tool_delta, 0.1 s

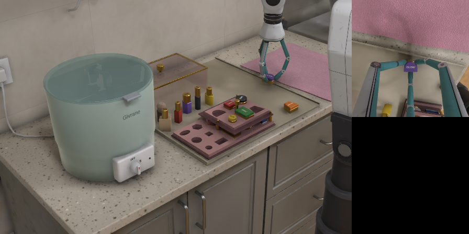R 294 833 1649, 0 100 0, 38 0 -93, 28, tips 0 -19 199, 18 10 199, -18 11 199. Base. Camera 879, -2 51 86, 100 4 0

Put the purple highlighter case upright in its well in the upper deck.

R484509468500500492485t500514496i482489493m520488492 B500500500
